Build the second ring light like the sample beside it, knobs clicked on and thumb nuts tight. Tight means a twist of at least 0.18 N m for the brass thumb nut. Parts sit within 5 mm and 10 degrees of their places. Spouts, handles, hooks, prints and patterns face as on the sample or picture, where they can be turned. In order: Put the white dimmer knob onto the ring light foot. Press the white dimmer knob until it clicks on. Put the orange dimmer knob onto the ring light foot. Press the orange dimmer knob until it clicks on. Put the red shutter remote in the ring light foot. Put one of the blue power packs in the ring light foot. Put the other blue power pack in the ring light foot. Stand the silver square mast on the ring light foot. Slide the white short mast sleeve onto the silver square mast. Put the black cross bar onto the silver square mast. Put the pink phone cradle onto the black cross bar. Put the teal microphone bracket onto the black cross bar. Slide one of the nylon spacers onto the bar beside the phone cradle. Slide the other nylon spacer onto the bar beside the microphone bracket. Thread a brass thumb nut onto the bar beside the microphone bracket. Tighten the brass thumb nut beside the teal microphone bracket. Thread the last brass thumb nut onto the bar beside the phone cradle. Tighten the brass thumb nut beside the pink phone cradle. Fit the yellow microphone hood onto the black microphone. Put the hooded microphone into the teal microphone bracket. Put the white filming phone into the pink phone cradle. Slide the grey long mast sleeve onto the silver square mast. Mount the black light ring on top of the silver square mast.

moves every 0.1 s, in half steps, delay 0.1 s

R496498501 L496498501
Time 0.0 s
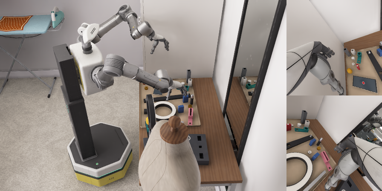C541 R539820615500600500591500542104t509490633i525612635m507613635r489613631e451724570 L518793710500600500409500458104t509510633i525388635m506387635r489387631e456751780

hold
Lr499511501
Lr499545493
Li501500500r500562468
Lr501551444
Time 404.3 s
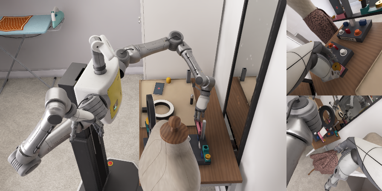C541 R429737461492597479588517545104t509490633i525612635m507613635r489613631e366750439 L575841588501600499556500583022t516468634i525428635m506431635r489457569e542754664

L499498502502614501500t500490497r500500497e538528399
L499498502503614499500t500489497m500507497r500500497
L499498502503614499500t500489497r500500497e526506403
L499498504503614499500t500489497r500499497
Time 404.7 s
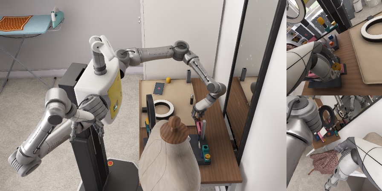C541 R429737460492597479588517545104t509490633i525612635m507613635r489613631e366750439 L575841587500600498599500515021t516468634i525428636m506432635r489457565e549758646

L501498504503616497500t500489497m501504498r500499497e511494432
L499498504501616496500t500489497m501501500
L499498502501614496500t500489497i500508498r500499498
L499500502503614499500t500490498m500501500e504490478
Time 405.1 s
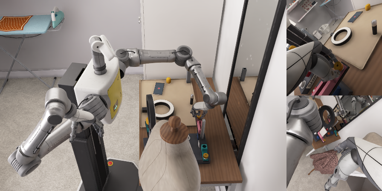C541 R429737460492597479588517545104t509490633i525612635m507613635r489613631e365750439 L575841588500600498578499438017t516466633i525429635m507436634r489456562e551757636

L498500499503600499500t499492498m499502499r500499499
L498500499501578498500t499494498i499507498m500503499r500498499
L500498500499546497500t498497499i499507498e501484498
L500500500499520497500t499497499i499505499m500501500
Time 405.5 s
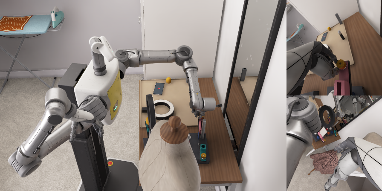C541 R429737460492597479587517545104t509490633i525612635m507613635r489613631e366750439 L575841588500600499524500403006t517458631i525433634m507439633r489453560e551754635

Lt499497499
L498500499500500500500t499497499i500504499m500501500
L498498499t499498500
Lt499499500m500501500
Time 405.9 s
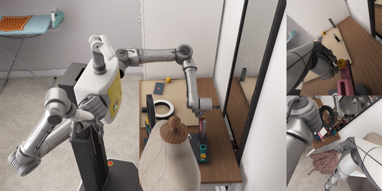C541 R429737460492597479588517545104t509490633i525612635m507613635r489613631e365750439 L576841587500600499519499402002t518455631i525434634m507440633r489453560e551753634

Lt499499500m500501500
Lt499499500i499505499
L499498502t499498500m500501500
Lt499498500m500501500
Lt499498500i500505499m500501500
Lt499498500m500502500
Lt499500500i500504499m499500500r500501501
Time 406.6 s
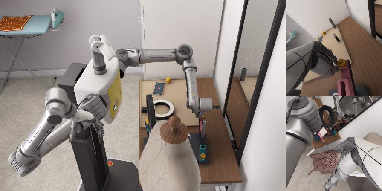C541 R429737460492597479588517545104t509490633i525612635m507613635r489613631e365750439 L575841587500600500519499402000t518452631i525435635m507442633r489453560e551753634

Lt498509501i500498500m500493501r500502504
Lt496519502i500490500m500484502r500503508
Lt496521503i500488501m501483502r500500507
Li500489501r500501506
Lt499507500i500496500m500495500r500501504
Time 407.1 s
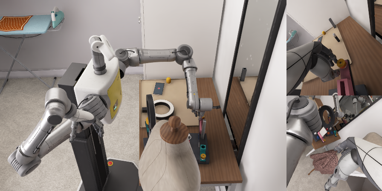C541 R429737460492597479588517545104t509490633i525612635m507613635r489613631e365750439 L576841587500600499519499402031t515472634i525425635m507425635r489455568e551753634

hold
Lt500501500
hold
L497500501500496500500
